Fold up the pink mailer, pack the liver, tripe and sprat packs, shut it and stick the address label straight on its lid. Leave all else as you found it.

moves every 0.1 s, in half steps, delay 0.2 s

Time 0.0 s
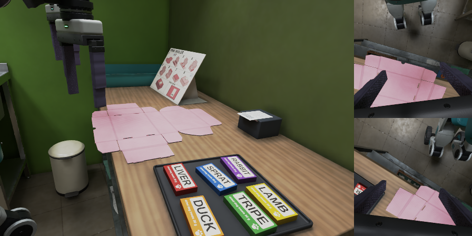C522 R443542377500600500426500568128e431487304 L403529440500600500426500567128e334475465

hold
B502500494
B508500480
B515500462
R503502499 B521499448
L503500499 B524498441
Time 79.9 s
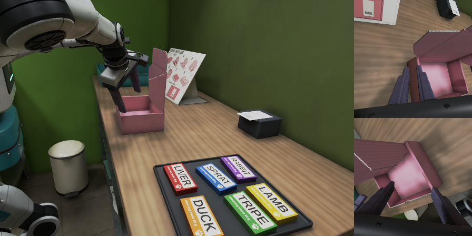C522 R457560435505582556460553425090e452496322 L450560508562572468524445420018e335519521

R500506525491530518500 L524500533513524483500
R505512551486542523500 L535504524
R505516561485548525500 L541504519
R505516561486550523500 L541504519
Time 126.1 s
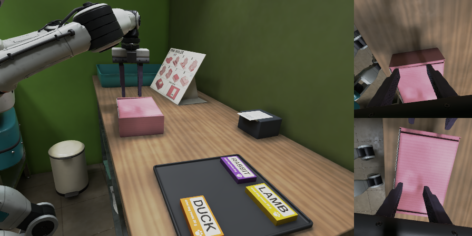C522 R455560452500600501596500529050e455501377 L447562489511593466596500529065e367508500

R620504483514498465500
R620504481513498462500
R620504483513496462500
R618502483514496465500
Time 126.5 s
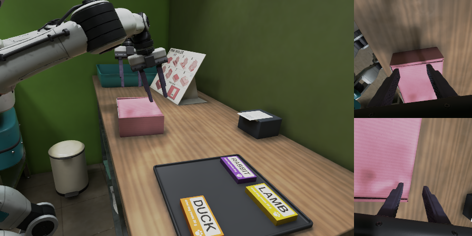C522 R485561448529595512590469530047e458501366 L447560489511593466596500529065e367507500

R618502481514498465500e512510458
R618500483512498464500
R618498483512496464500
R618500483514496465500
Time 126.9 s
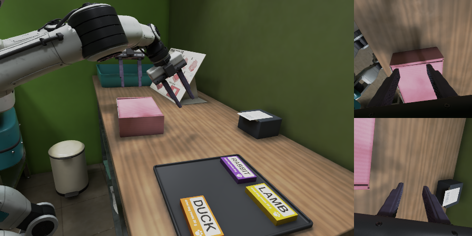C522 R511561444553582521577443528047e461503356 L447560489511593466596500529065e367507500

R618500483515498463500
R616500482515498463500
R613500485514498465500
R603510495509498473500
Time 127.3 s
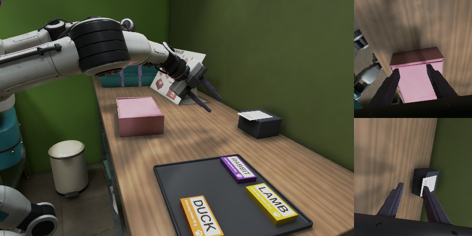C522 R537561440573562530558421523047e464509349 L447560489511593466596500529065e367507500

R584520507505498485500
R547514510
R515504505
hold
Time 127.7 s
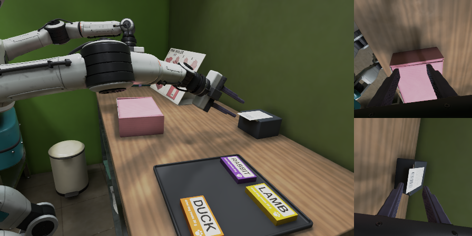C522 R557564439581548534544412519047e466517351 L447560490511593466596500529065e367507500

hold
R524516510
R544528521
R545530522501500498500
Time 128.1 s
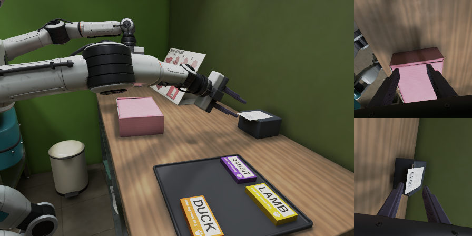C522 R558563440581547535543412519047e466518352 L447560489511593466596500529065e367507500

R537520517
R520510509
hold
hold
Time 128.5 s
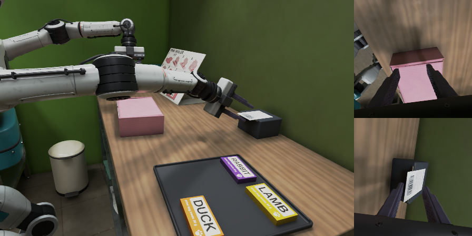C522 R568569444581547535543412519047e466524362 L447560489511593466596500529065e367507500

hold
R500500500500500500460 L500500500500500500460
R500500500500500500460 L500500500500500500460
R500500500500500500460 L500500500500500500460
hold
R500500500500500500460 L500500500500500500460
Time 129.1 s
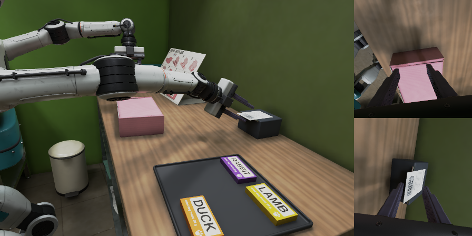C522 R568569444581547535543412519047e466525363 L447560489511593466596500529065e367507500

R500500500500500500479 L500500500500500500460
L500500500500500500476
hold
R502492501 L513492485500504494500
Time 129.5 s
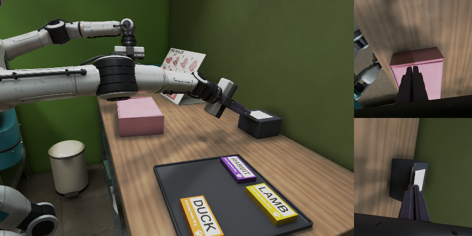C522 R568569444581547535543412519000e466525363 L447560489511593466596500529000e367507500

R504476501 L537478458503512480500
R509458503 L555466438505516472500
R513450504 L560462436506516470500e503478484
R513440506 L560462436505516468500
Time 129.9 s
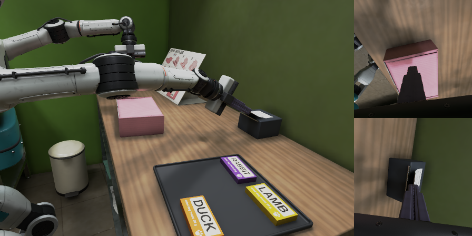C522 R568566444581547535543412519000e466524363 L453557483518592466597490524000e367506499

R505430504 L558462435505516468500
R478438501499502502500e492458487 L544470450502512475500
R437456500e498444457 L522484474500506487500
R405476500499504502500e496446442
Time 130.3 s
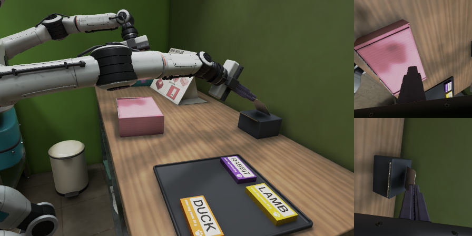C522 R570552445581547535543412519000e465520366 L465549469534588467594468511000e368502496

R386492502501504504500e494456447
R376502505500504506500e493464459
R372504505500504506500e492468474
R371502507500504506500e489470488
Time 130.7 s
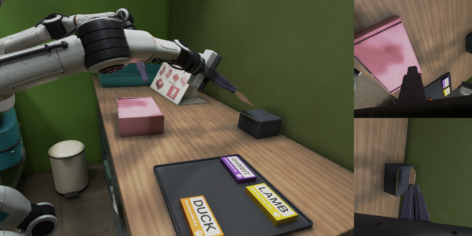C522 R548548445581549533546413517000e464509356 L467548468537587466593465510000e368502495

R372504505498504506500e488472498
R372504505497504508500e487472508
R371504507499506508500e485472518
R369504507500506506500e484472528
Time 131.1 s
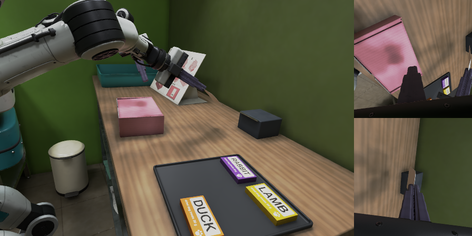C522 R520548447580552530549414517000e461502352 L467548468537587466593465510000e368502496

R369504507498504506500e482472536
R371504507497504508500e476472545
R372504510497504508500e471472554
R372502516494504511500
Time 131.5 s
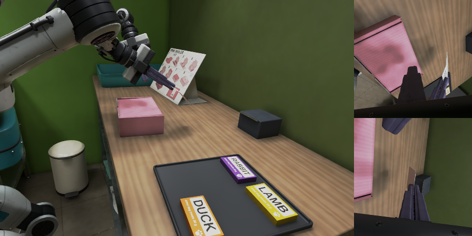C522 R495548448579555528553416515000e458496357 L467548468537587466593465510000e368502496

R373500527490504518500
R393498529489502520500
R443500519494500513500
hold
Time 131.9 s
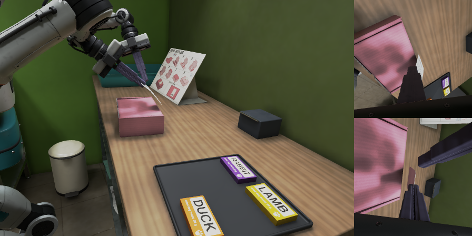C522 R464548452574564522561423518000e451490370 L467548468537587466593465510000e368502495

hold
R500500500
hold
hold
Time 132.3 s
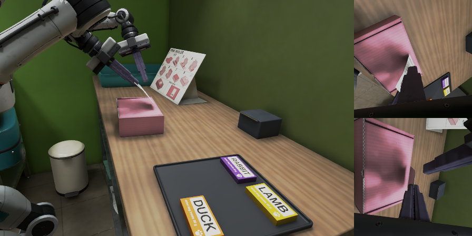C522 R460548453571567521564425519000e448489375 L467548468537587466593465510000e368502496

hold
hold
R501522496
R500542494498502499500
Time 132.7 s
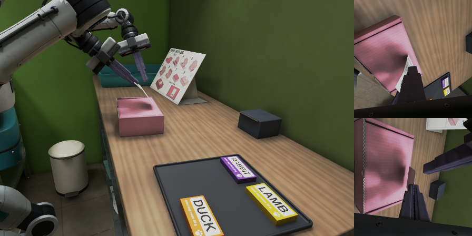C522 R460548453571567521564426519000e448489375 L467548468537587466593465510000e368502496

R490544492 L500500500
R477538492 L500500500
R475538492 L503512491
R477540492 L508526482
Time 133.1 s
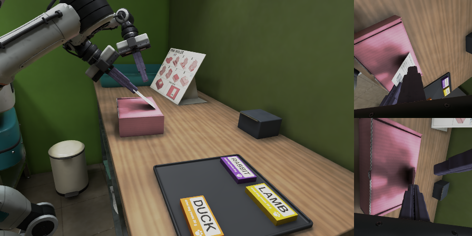C522 R458556452572567520564425519000e449492376 L467548468537587466593465510000e368502496

R482544496 L510532478
R488542498 L510534478
R494526498 L513542473
L516550465
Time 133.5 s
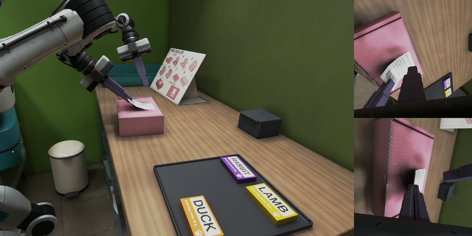C522 R454565451572567520564425519000e449495381 L468553464537587466593465510000e369503495

L517554461
L516554465
L510546478
L504538489
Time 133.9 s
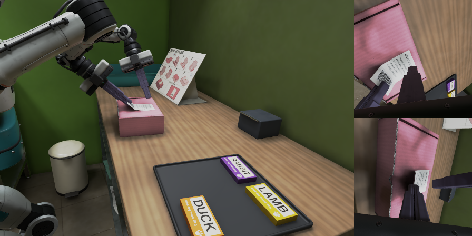C522 R454567450572567520564425519000e449496382 L472564456536587466593465510000e373507494

L501520496
hold
hold
R500502500500500500514
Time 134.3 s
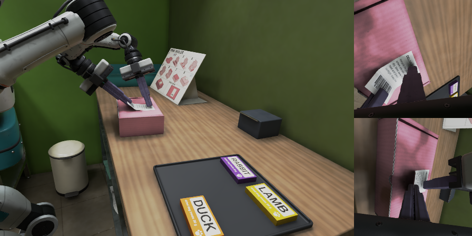C522 R454567450572567520564425519000e449496382 L473570454537586466593464510000e375510493

hold
hold
hold
hold
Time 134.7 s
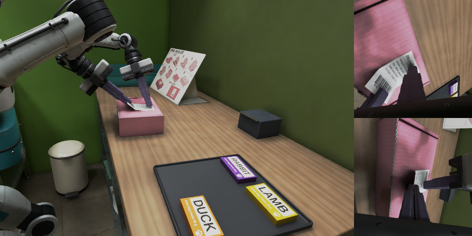C522 R454567450572566520564425519006e449496382 L473570454537586466593464510000e375510493

hold
R498494499
R492486499
R484480497
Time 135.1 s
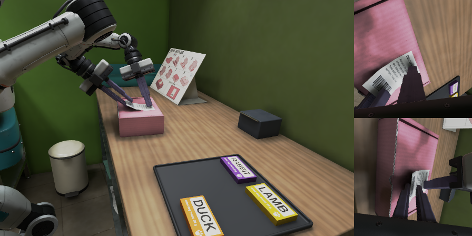C522 R453567450572567520564425519015e449496382 L473570454537586466593464510000e375510493

R479478493e488480498
R491474478500506500500 L500500500
R512470451500514500500 L500488500
R527470431499520502500 L491484497
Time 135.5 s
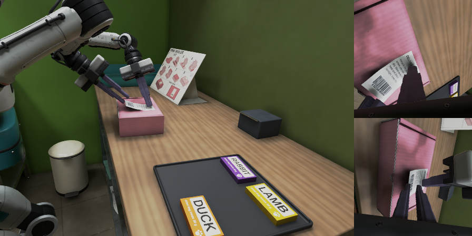C522 R450563450572567520564425519015e448493382 L473570454537586466593464510000e375510493

R532468424500524500500e501466446 L473488491
R531468426500524500500e491458444 L461496489
R531468426498524499500e493466445 L458498488
R531468426498524499500e488464443 L470506490
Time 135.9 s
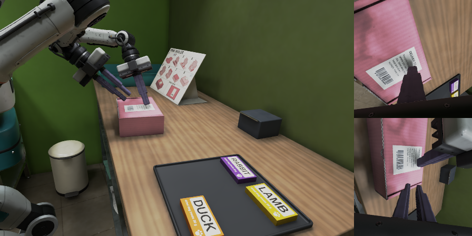C522 R456555434574567509566425508015e448488372 L469568453537587466593465510000e372508495

R529468425500524500500e488468441 L487520496
R529468425500524500500e488474441 L496522501
R531468426498524499500e482472441 L500512500
R523474444498518499500e486480455 L500500500
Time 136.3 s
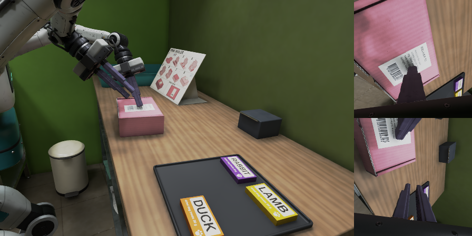C522 R462548418574567496567426497015e446480359 L463570451537587466593464510000e368506498

R511488474 L500486500
L483482494
R499500502500500500500 L448488485
L443504483
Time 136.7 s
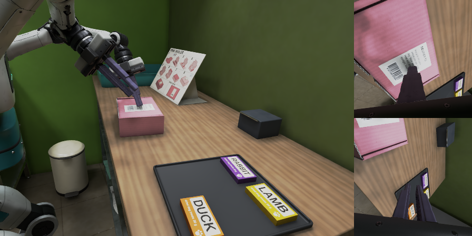C522 R466544408573567488566426490015e444477350 L463568451537587466593465510000e368506498

L469518492
L494522498
hold
hold
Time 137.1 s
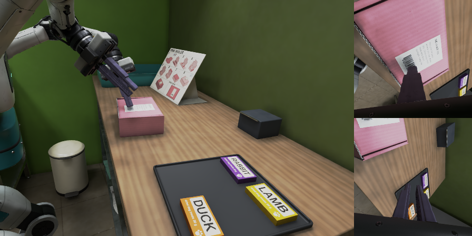C522 R466544408573567488566426490015e444477350 L454570448537587466593464510000e361503502

hold
R500496500500500500536 L497480503500500500530
R500492500 L490454509
R500490500 L484434516e477470501
R500490500 L479428518
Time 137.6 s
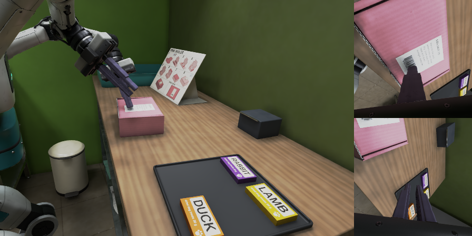C522 R466544408573567488566426490015e444477350 L454569449537586466593465510000e361503502

R501492498 L476426521
R501492498 L478432520
L487458513
R500498500
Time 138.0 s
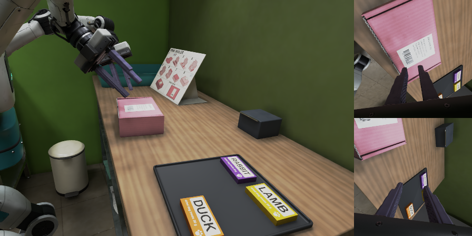C522 R466542408573567488566426490051e443476349 L450554453537586466593464510030e355497503

L500500500
hold
hold
hold
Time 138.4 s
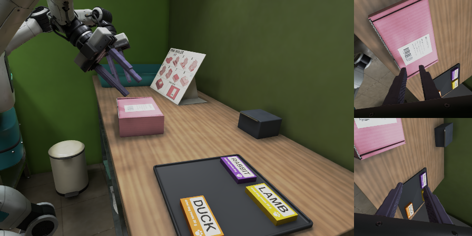C522 R466541408573567488566426490051e443476349 L448548454537586466593464510030e353495503

hold
hold
hold
hold
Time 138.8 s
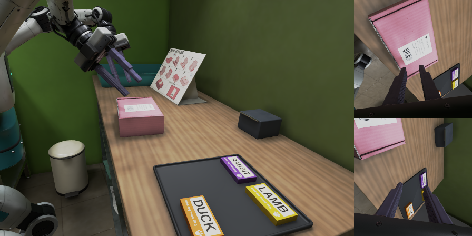C522 R466541408573567488566426490051e443476349 L448548454537586466593464510030e353495503

hold
hold
hold
hold
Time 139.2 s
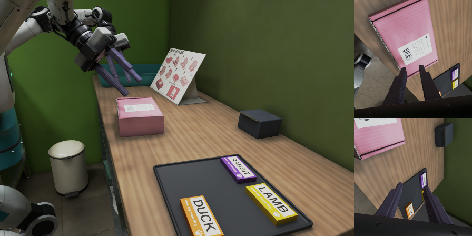C522 R466541408573567488566426490051e443476349 L448548454537586466593464510030e353495503

done
